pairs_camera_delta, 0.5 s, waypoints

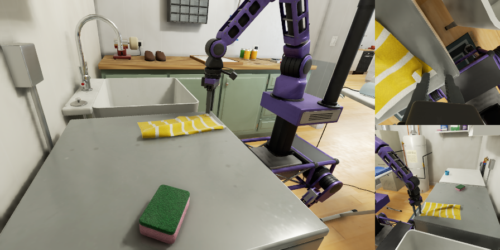R 94 -68 827, -5 90 44, 41 -38 83, 26. Camera 319, 5 -90 -44

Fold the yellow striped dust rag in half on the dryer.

position x=-11 y=-32 z=-21 grip=+4
